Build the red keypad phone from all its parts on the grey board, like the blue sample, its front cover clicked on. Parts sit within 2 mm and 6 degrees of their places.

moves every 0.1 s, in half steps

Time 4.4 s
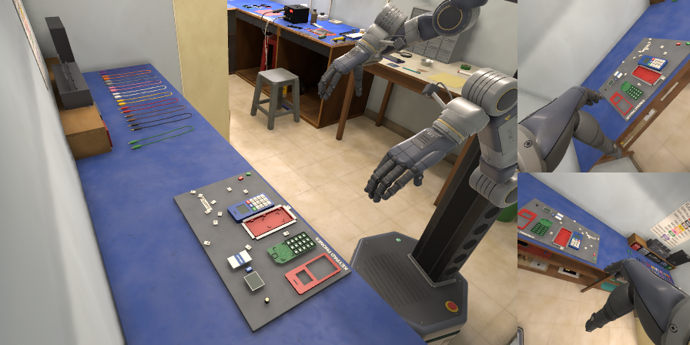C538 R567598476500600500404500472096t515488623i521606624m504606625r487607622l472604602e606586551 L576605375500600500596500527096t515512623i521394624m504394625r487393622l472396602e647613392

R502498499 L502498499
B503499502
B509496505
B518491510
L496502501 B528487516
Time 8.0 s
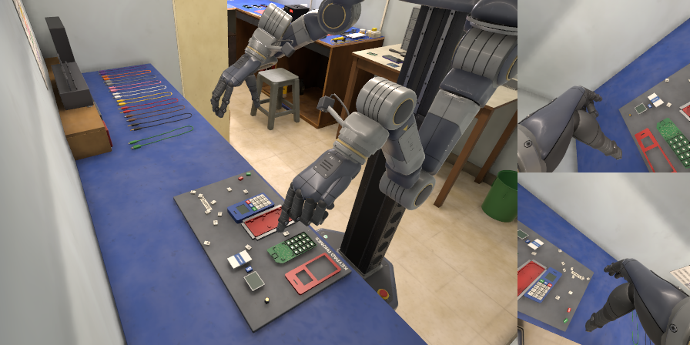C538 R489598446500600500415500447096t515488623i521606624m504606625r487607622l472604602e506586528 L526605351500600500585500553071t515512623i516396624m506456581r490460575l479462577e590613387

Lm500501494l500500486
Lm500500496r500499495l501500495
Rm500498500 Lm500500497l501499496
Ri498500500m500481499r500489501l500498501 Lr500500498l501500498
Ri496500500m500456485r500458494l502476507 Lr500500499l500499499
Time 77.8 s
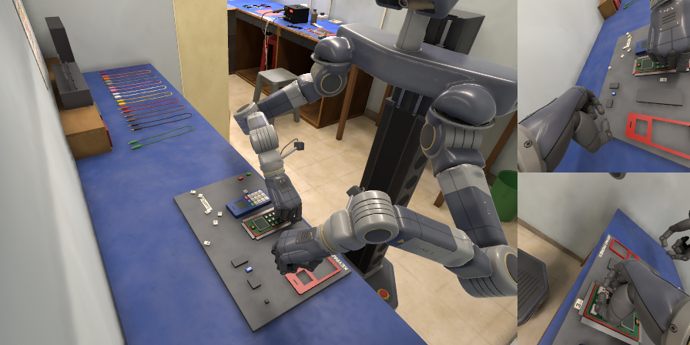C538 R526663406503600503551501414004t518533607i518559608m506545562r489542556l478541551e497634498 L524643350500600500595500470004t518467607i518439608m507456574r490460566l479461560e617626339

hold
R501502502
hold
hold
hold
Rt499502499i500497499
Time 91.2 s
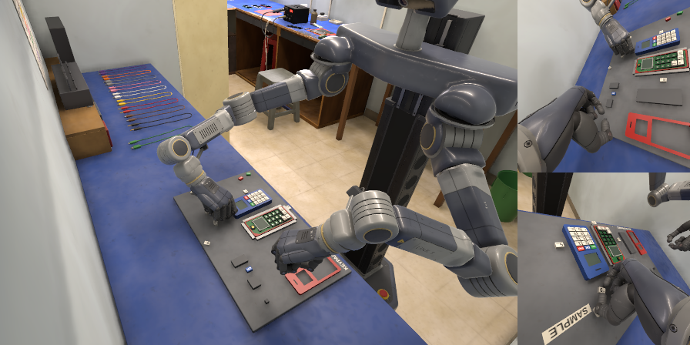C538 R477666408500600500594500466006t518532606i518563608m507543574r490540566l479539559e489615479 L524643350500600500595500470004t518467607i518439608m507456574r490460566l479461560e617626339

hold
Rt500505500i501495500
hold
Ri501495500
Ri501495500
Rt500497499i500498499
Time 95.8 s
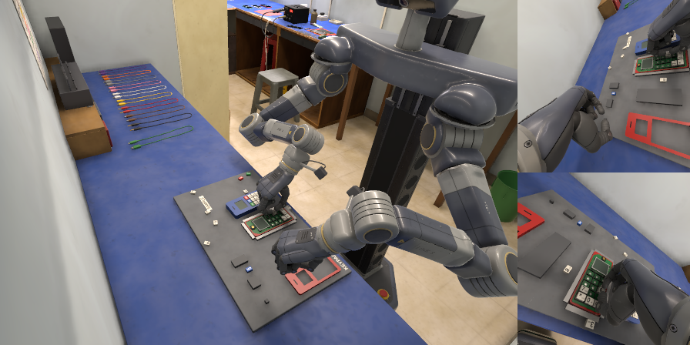C538 R516664411503600497412502452001t518535606i519556608m507545562r490542556l478542551e502640490 L524643350500600500595500470004t518467607i518439608m507456574r490460566l479461560e617626339

R501500502
hold
hold
hold
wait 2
Rt500503499i500497499 Lt500502500i500498500
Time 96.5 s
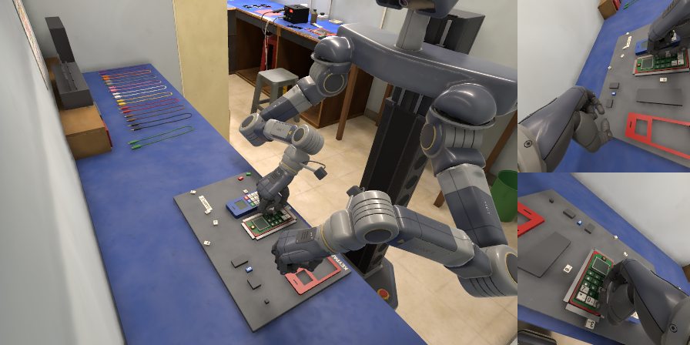C538 R516664411503600497412501452001t518535606i519556608m507545562r490542556l478542551e502640490 L524643350500600500595500470004t518467607i518439608m507456574r490460566l479461560e617626339

Rt500501500i500499500
Rt500499500i500501500
Rt500497501i500503500
hold
Rt500499500i500504500m500499505r500498503l500499501
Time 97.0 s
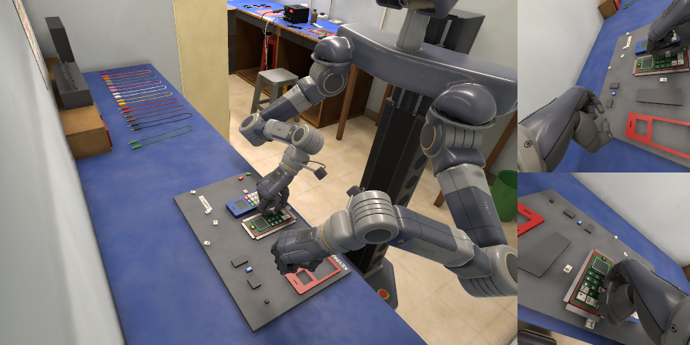C538 R516664411503600497412501452004t518533607i519558608m507545562r490542556l478542551e502640490 L524643350500600500595500470007t518469607i518437608m507456574r490460566l479461560e617626339

Rm500499506r500497503l500498505
Rr500498503
R501496502i499500500m500499504r500500502
R501486502m500499504r500501504l501499504
R497470503501498502500m499500504r500501504 L502502508500498500500
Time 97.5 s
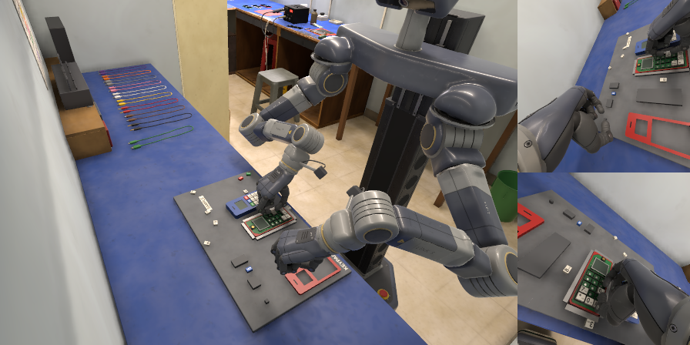C538 R516663411503600497412502452004t518533606i518561608m507543570r490540561l478539556e502640490 L524643350500600500595500470007t518469607i518437608m507456574r490460566l479461560e617626339

R482454511501490502500r500500504 L503510524500488500500e505504503
R463448523500478500500m500500502l500500502 L502520545500474500500
R438466538500464500500m500500502r500500502e483474590 L501534572499460498500
R422484546501454502500r500500502 L503542593498450499500
R416490550501450502500 L503544601498446501500
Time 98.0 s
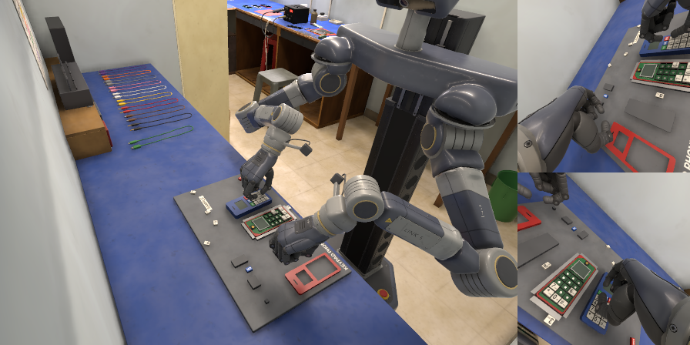C538 R503653418503600499428501431004t518533606i518561608m506543574r490540565l478539560e498634506 L524651365501600500600499498007t518469607i518437608m507456574r490460566l479461560e617632342

R416488548501450502500 L502542599501444502500
R415478546501450502500 L504538596500444500500
R417470546501450502500 L504534588500448500500
R418468548499450502500 L502532568501458502500
R423468544499452502500e495466528 L502528545498472501500
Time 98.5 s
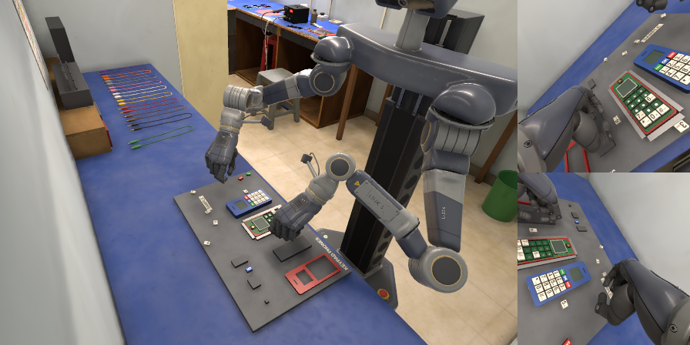C538 R479647431501600500467501405005t518533606i518561608m506543574r490540566l478539560e500627525 L525661389500600500589500545007t518469607i518437608m507456574r490460566l479461560e601643353

R443474534499464502500e491470513 L501520520
R464482520499476502500 L501512504500496500500
R486492508
R501498502500496500500
R504500501
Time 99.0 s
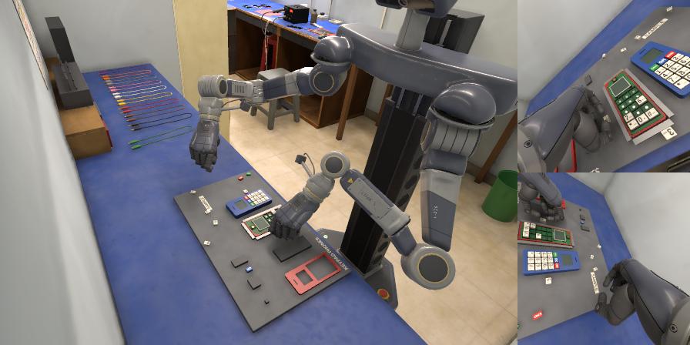C538 R469643436500600499487499401005t518533606i518561608m506543574r490540566l478539560e499623527 L525664392500600500586500550007t518469607i518437608m507456574r490460566l479461560e599645355

L502500499
R502498499
hold
hold
L504504501500502500500
L504508501
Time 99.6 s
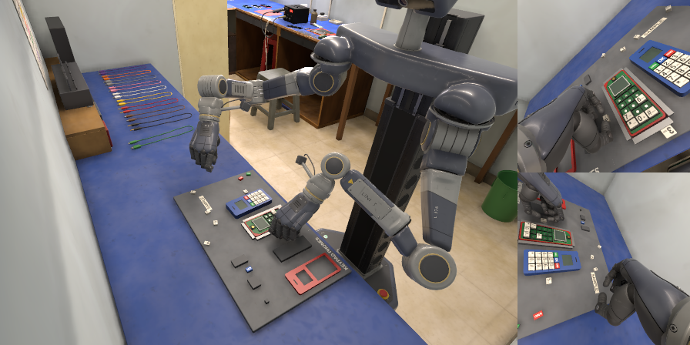C538 R469643436500600499487499401005t518533606i518561608m506543574r490540566l478539560e499623527 L525665392500600500587500550007t518469607i518437608m507456574r490460566l479461560e600645355

L504508499
L502506499
hold
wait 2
Lt500495500i501505500
hold
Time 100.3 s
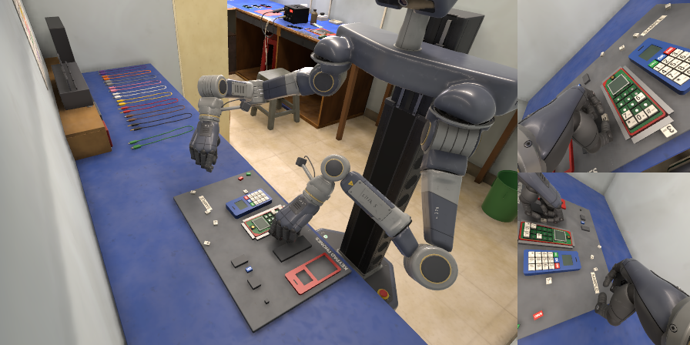C538 R469643436500600499487499401005t518533606i518561608m506543574r490540566l478539560e499623527 L525667392500600500587500549006t518468607i518438608m507456574r490460566l479461560e601645355

Li500505500
Lt500501499i500501499
Lt500499498i500503498m500500498r500500499l500500498
Lt500497497i500504497m500500497r500500497l500500497
L502494499t500496498i500504498m500500497
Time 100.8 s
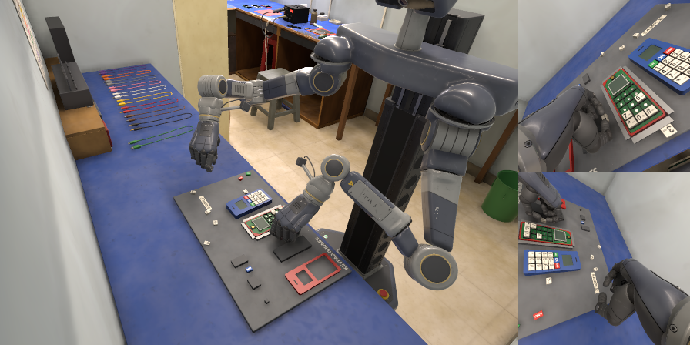C538 R469643436500600499487499401005t518533606i518561608m506543574r490540566l478539560e499623527 L525666392500600500587500549003t518467606i518441608m507456573r490460565l479461559e601645355

L502482499t501495498i501505498m500500497r500500497l501500497
L501472504500510500500m500500497r500500497e488486487
L499468511500524500500m500500497l501499498e493480481
L498474517502542499500t500495498m500500497r500500497l500499498e506480478
L496486524502562501500e524478473
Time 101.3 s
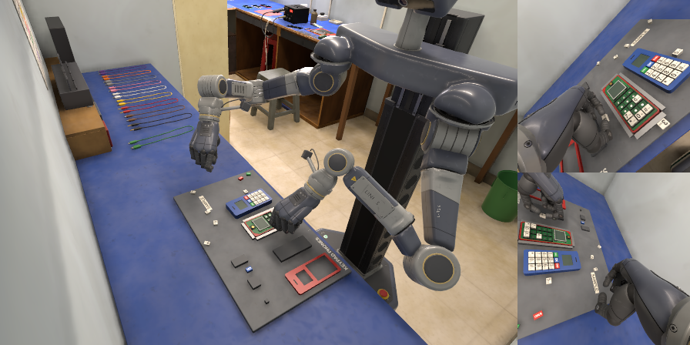C538 R469643436500600499487499401005t518533606i518561608m506543574r490540566l478539560e499623527 L525660394501600500594499533003t518467607i518441608m507456568r490460560l479460555e600642352

L493494529502576501500m500500497r500499497l500500498
L494498531504580499500
L494500531504580499500m500500497l500499498
L492500531504580499500
L492498531504580499500m500499498r499499499
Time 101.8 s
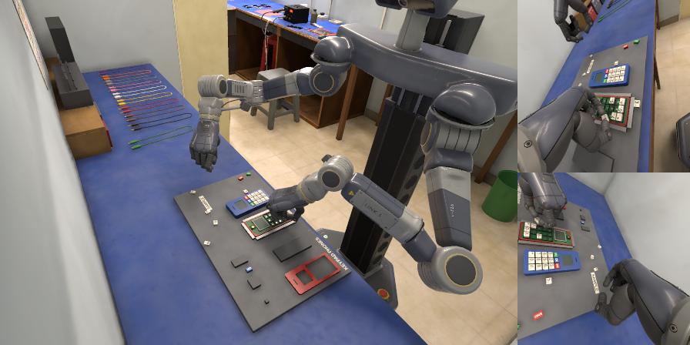C538 R470643436500600499487499401005t518533606i518561608m506543574r490540566l478539560e499623527 L522660402502600501592498460003t518467607i518441608m507456564r490459557l479459552e602634345

L492500531504580499500
L493502527502568499500r500499499l500499499
L496504522502550499500e465484501
L499506513502532499500e478490502
L501508504r499498499
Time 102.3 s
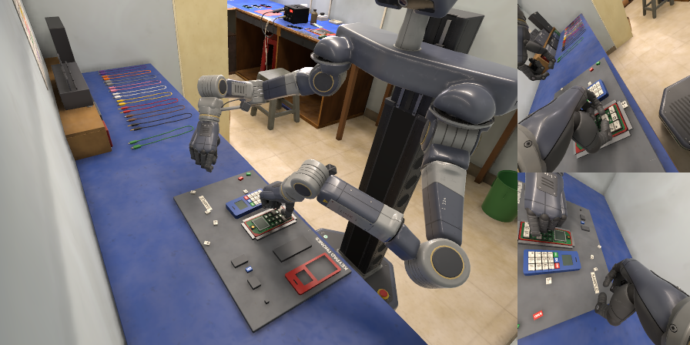C538 R469643436500600499487499401005t518533606i518561608m506543574r490540566l478539560e499623527 L521661409504600501557498418004t518467607i518441608m507455563r490458556l478458551e593629344

L502508501
hold
hold
hold
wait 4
L504500499500502500500
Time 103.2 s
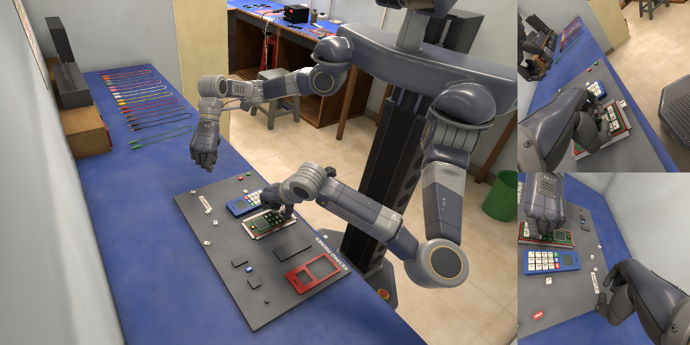C538 R469643436500600499487499401005t518533606i518561608m506543574r490540566l478539560e499623527 L521662409504600501556499417004t518467607i518441608m507455563r489457556l478458551e593629344

L504502501
L504504501
L502506499
L502506499
hold
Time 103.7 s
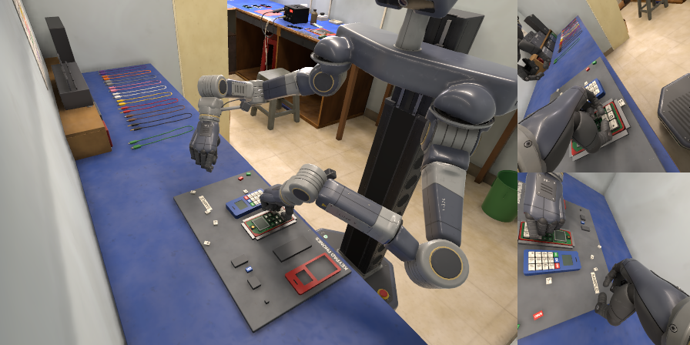C538 R469643436500600499487499401005t518533606i518561608m506543574r490540566l478539560e499623527 L521663409504600501555499417004t518467607i518441608m507455563r489457556l478458551e594630344

L502502501
hold
hold
hold
hold
Lt500497499i500502499
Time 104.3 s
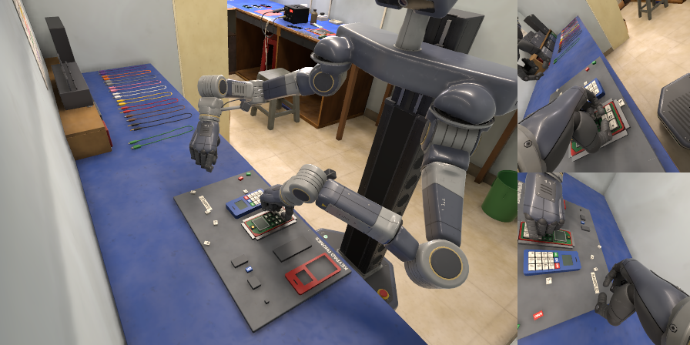C538 R469643436500600499487499401005t518533606i518561608m506543574r490540566l478539560e499623527 L521664409504600501555499417004t518467607i518441608m507455563r489457556l478458551e594630345

Lt499500500i500501500
Lt500502500i500498500
Lt500504501i500497500
Lt501503500
Lt500502500i499497500m500500501
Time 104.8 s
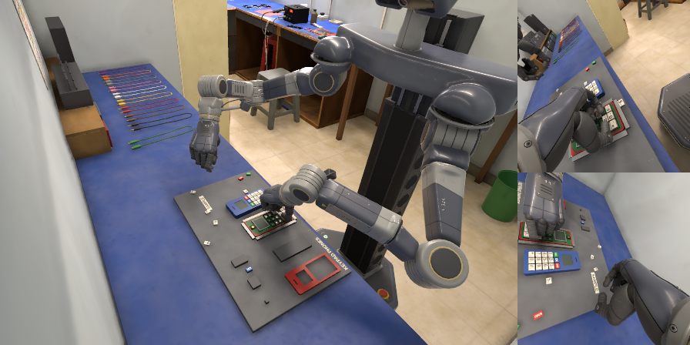C538 R469643436500600499487499401005t518533606i518561608m506543574r490540566l478539560e499623527 L521663409504600501555499417008t517470607i518439608m507455563r489457556l478458551e594630345

L502496499
L502488499i500499500
L493482496501496502500t500499500m500501503r500502504l500501503
L475482486501488502500m500501506r500501503
L453486472499478502500m500501507r500502507l501502506
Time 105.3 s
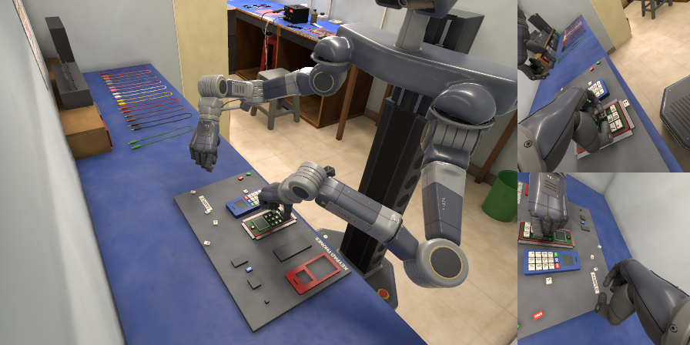C538 R470643436500600499487499401005t518533606i518561608m506543574r490540566l478539560e499623527 L518661407504600502559499419008t517470607i518437608m507456567r490458558l478459553e593629344

L429492459499466502500m500500506r500500504l501501503e473482499
L414496453499460502500m500500504r500500504l500500503e468480503
L410498450499458502500m500500503r500500502l500500502e463484508
L410500450499456502500r500500502e460484511
L411500450499456502500r500500502e458482512
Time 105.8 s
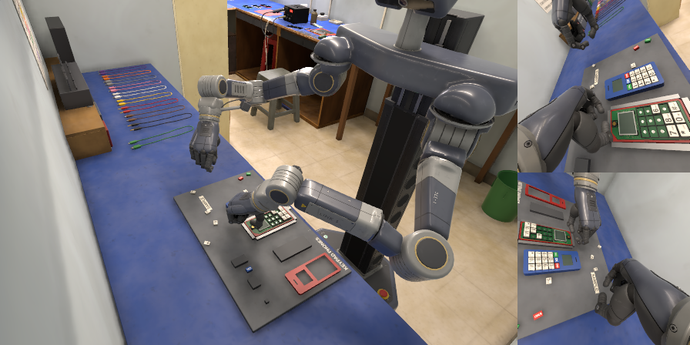C538 R469644436500600499487499401005t518533606i518561608m506543574r490540566l478539560e499623527 L495660395502600501584499446007t518469607i518437608m507456574r490459564l478460558e583624345

L411500450497456503500l501500501e455480517
L410500450497456503500r500501501e450480522
L422508459497462503500e454482523
L443518468499472502500r500501501l500501501
L468522480499482502500
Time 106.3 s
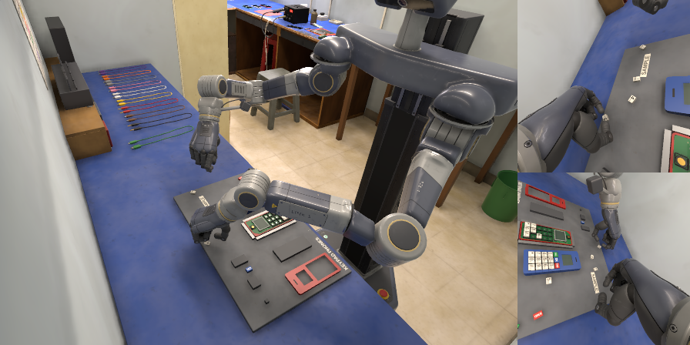C538 R469643436500600499487499401005t518533606i518561608m506543574r490540566l478539560e499623527 L473662382501600500598499479007t517469607i518437608m507456574r490460566l479461559e571619351

L488516493
L500510500
hold
L504500499
hold
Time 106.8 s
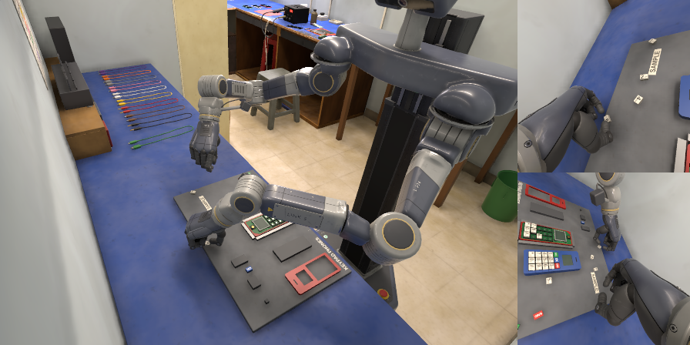C538 R469643436500600499487499401005t518533606i518561608m506543574r490540566l478539560e499623527 L471665381500600500598499482007t517469607i518437608m507456574r490460566l478461560e571620352

hold
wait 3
L502504501
L504508501501502502500
L504508501
L502504499
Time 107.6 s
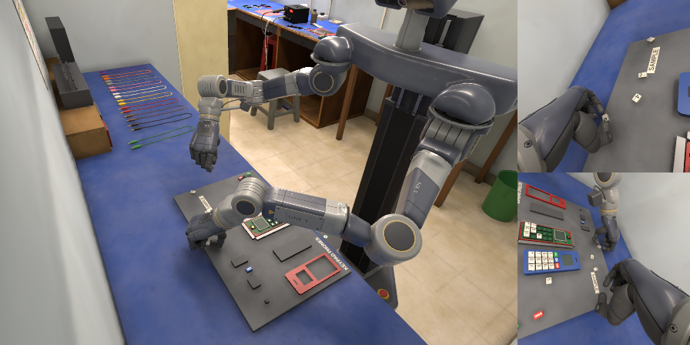C538 R469643436500600499487499401005t518533606i518561608m506543574r490540566l478539560e499623527 L472666381500600500598500481007t517469607i518437608m507456574r490460566l478461560e572622352

hold
hold
hold
Lt500495500i500505500
hold
Li500505500
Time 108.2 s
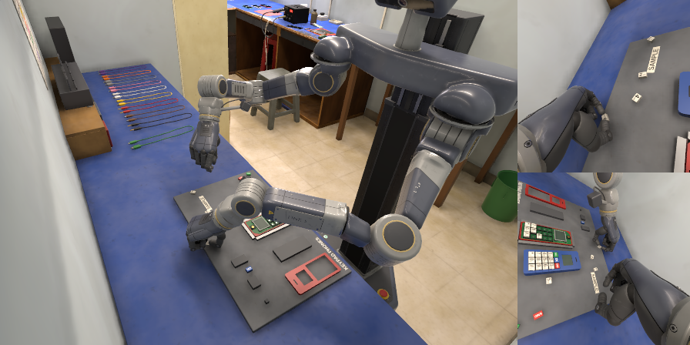C538 R469643436500600499487499401005t518533606i518561608m506543574r490540566l478539560e499623527 L471666381500600500598500481003t517466607i518440608m507456574r490460566l478461560e571622352

Lt500501499i500501499
Lt501500498i501503498m499500499r500500499l501500499
Lt501497497i501505497m500500497r500500497l501500497
L502494501
L504482501t500495498m500500497r500500497l501500497
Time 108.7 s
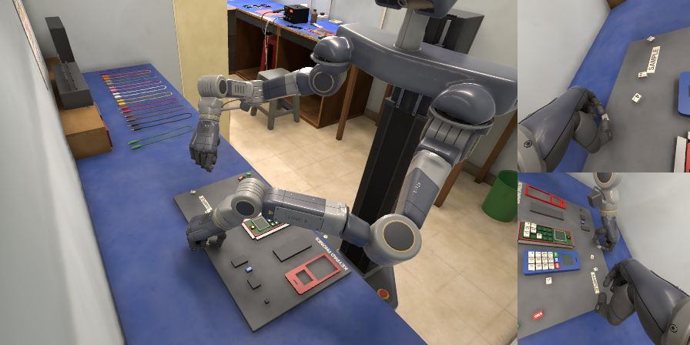C538 R469643436500600499487499401005t518533606i518561608m506543574r490540566l478539560e499623527 L471666382500600500598500481003t518467606i518441608m507456572r490460564l479461557e571621352

L512472505500504500500i501505498m500500497r500500497l501499497
L527468515500512500500m500500497
L548474530500522500500m500500497r500500497l500500498
L572486542502534499500m500500497r500499497l500500498e534510480
L585494553503540497500e540514481
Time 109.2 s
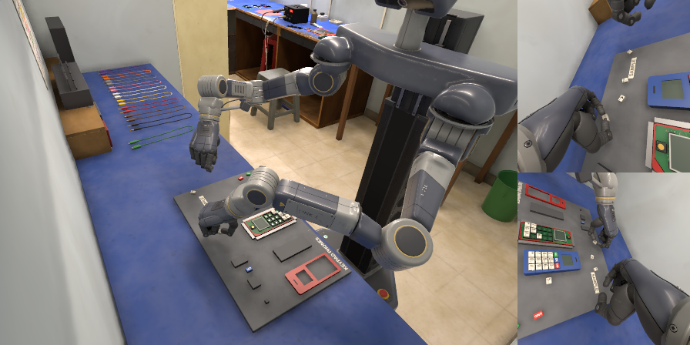C538 R469643436500600499487499401005t518533606i518561608m506543574r490540566l478539560e499623527 L479660387500600500595500469003t518467606i519441608m507456568r490460560l479461554e577622348

L588498557501542498500m500500497r500499497l500499498e538516486
L588500557501544498500e534516489
L588500557503544497500
L590500556503542495500m500499498r500499499l500499499
L590500556501542496500
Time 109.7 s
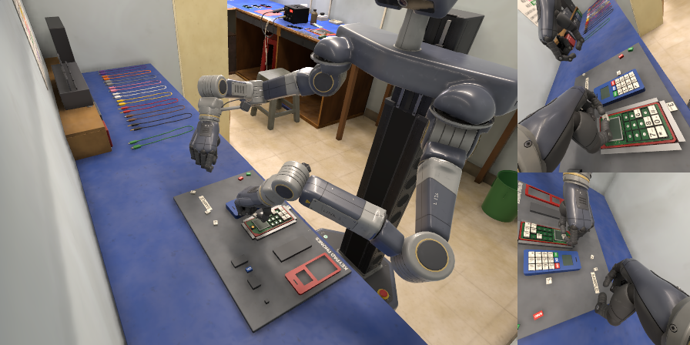C538 R469643436500600499487499401005t518533606i518561608m506543574r490540566l478539560e499623527 L505660404502600501573500431003t518467606i519441608m507456564r490459557l478459552e586627345

L578502549501538498500e516508498
L558506538501528498500r500498499l500499500
L535508523501516498500
L515510508
L504508501499502498500
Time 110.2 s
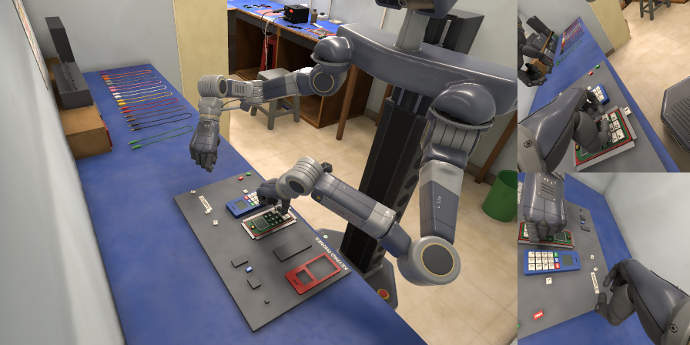C538 R469643436500600499487499401005t518533606i518561608m506543574r490540566l478539560e499623527 L518661412504600501556499417003t518467606i519441608m507455563r490457556l478458551e590629345

hold
hold
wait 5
L502500501
L504502501500498500500
L504504501
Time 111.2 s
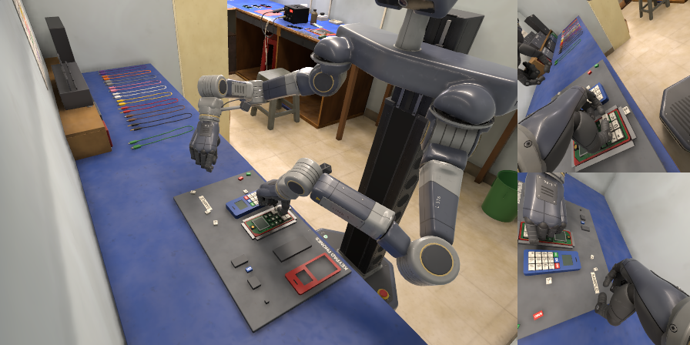C538 R469643436500600499487499401005t518533606i518561608m506543574r490540566l478539560e499623527 L519662412504600501556498417003t518467606i519441608m507455563r490457556l478458551e590629345

L502506499
L502506499
L502504499
L502502499
hold
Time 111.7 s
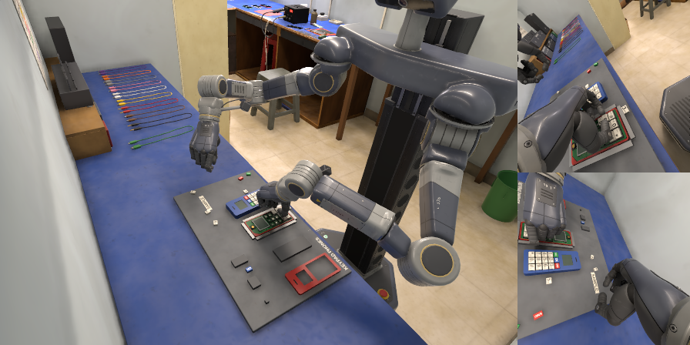C538 R469643436500600499487499401005t518533606i518561608m506543574r490540566l478539560e499623527 L519663412504600501556498417003t518467606i519441608m507455563r490457556l478458551e590630346

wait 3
Lt500498499i500502499
Lt500499500i500501500
Lt500502500i500498500
Lt500504501i500497500
Lt500503500i500496500m500500501
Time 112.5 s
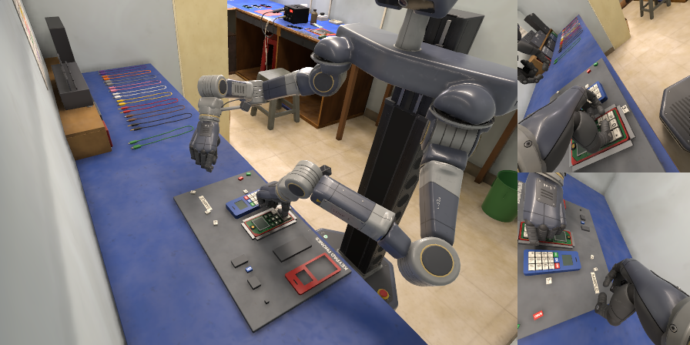C538 R469643436500600499487499401005t518533606i518561608m506543574r490540566l478539560e499623527 L519663412504600501556498417006t518469607i518440608m507455563r490457556l478458551e590630346

Lt500501500m500501505r500501502l500500503
L502496501m500501506r500503503l501502505
L502488501m500501507r500502506l500501503
L497482490501492502500m500500506r500501503l501503504
L493482473501476502500i499500500r500500502l501502503
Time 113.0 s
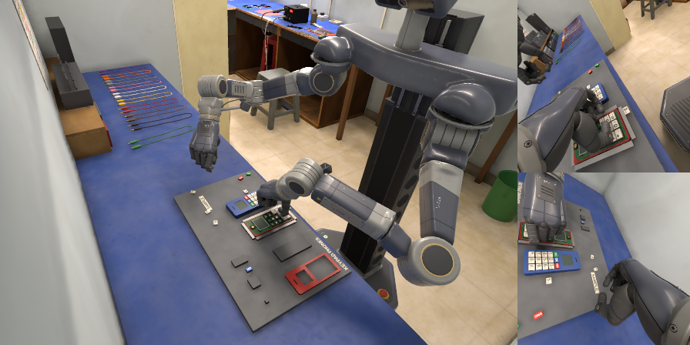C538 R469643436500600499487499401005t518533606i518561608m506543574r490540566l478539560e499623527 L518661412504600501558499419008t518470607i518437608m507457571r490459561l478460555e590629345

L484486448498456501500m500500503r500500502
L475492426498434501500l500500502e536498486
L470496413499422502500r500500502e537502490
L469500409499420502500r500500502e528506496
L467500410499418502500l500500501
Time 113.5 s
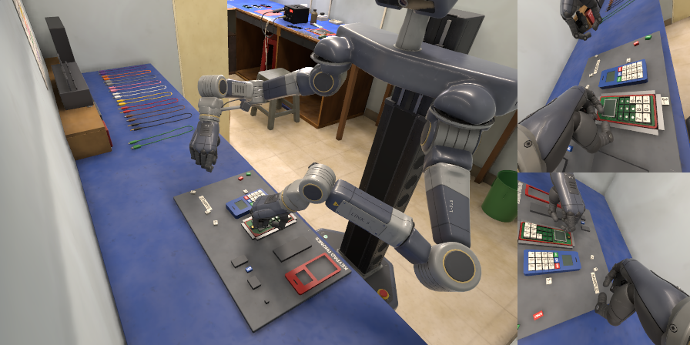C538 R470643436500600499487499401005t518533606i518561608m506543574r490540566l478539560e499623527 L511660391502600502594499467007t518470607i518437608m507457574r490459564l478461559e599630343

L467498410496418501500r500500502
L467500410496418501500
L467502410496418501500e471498508
L472508421496428499500r500501501e469496507
L480518441496446499500e474502509
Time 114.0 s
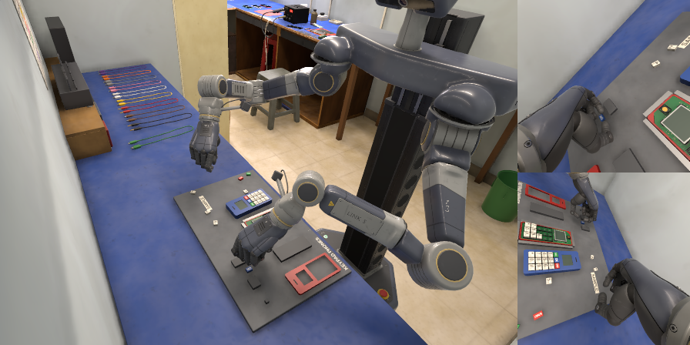C538 R469643436500600499487499401005t518533606i518561608m506543574r490540566l478539560e499623527 L502660367500600501591499541007t518470607i518437608m507457574r490459566l478461560e595631345

L489522466498468501500e484506511
L496518487498486501500
L501510498
hold
hold
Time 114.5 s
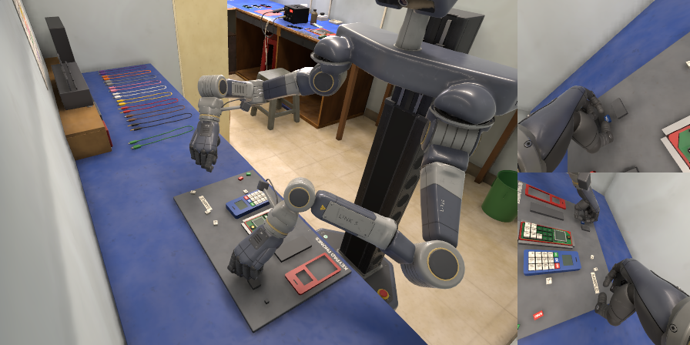C538 R469643436500600499487499401005t518533606i518561608m506543574r490540566l478539560e499623527 L500664362500600500584500554007t518470607i518437608m507457574r490460566l478461560e593632346

hold
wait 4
L502506501
L502510501502502499500
L502508501
L502504499
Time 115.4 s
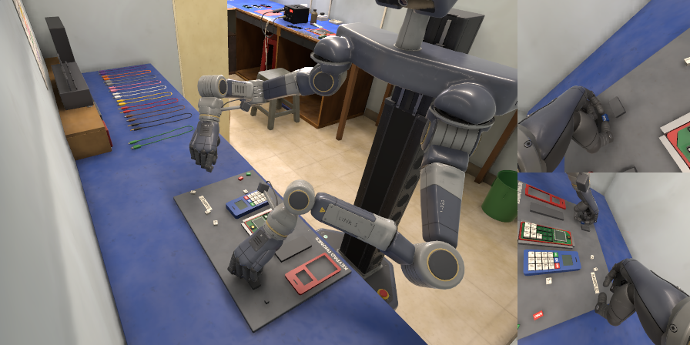C538 R469643436500600499487499401005t518533606i518561608m506543574r490540566l478539560e499623527 L500666363501600500585499553007t518470607i518437608m507457574r490460566l478461560e594633347

L502502499
hold
hold
Lt500495500i501506500
hold
Li501506500
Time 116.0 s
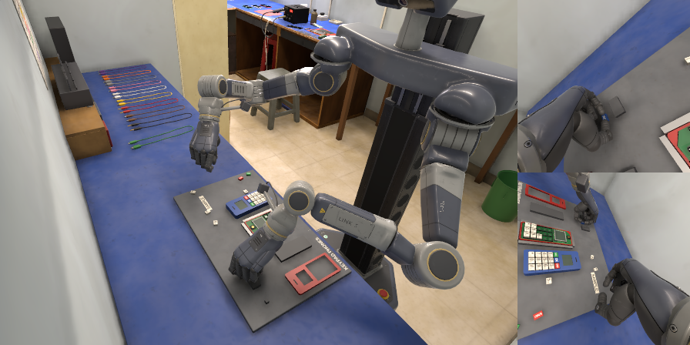C538 R469643436500600499487499401005t518533606i518561608m506543574r490540566l478539560e499623527 L500666362500600500585499553003t518467607i518441609m507457574r490460566l478461560e594633347

Lt500501499i500501499
Lt500499498i500504497m500500499r500499499l501499499
Lt500496497i501505496m500500497r500500497l501499497
L502494501i501504498
L502482501t500495498i501505498m500500497r500500497l501500497
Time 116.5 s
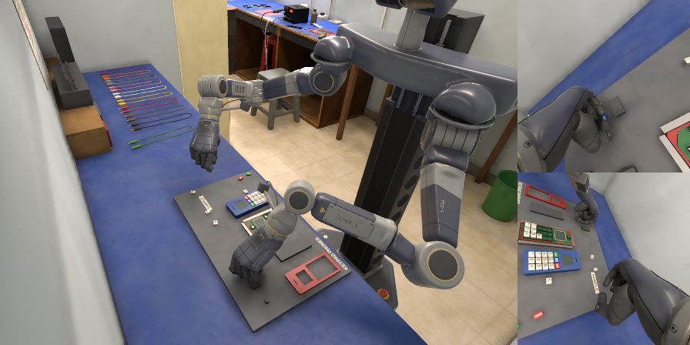C538 R469643436500600499487499401005t518533606i518561608m506543574r490540566l478539560e499623527 L500666363501600500585499553003t518467606i518441608m507457571r491460564l479460557e594633347

L502472508500508500500m500500497r500500497l500500498
L508468523500524500500m500500497l500500498
L516474541501544502500m500500497r499500497l500500498e517488485
L520484559502566501500
L523494570502578499500m500500497r500499497l500499498
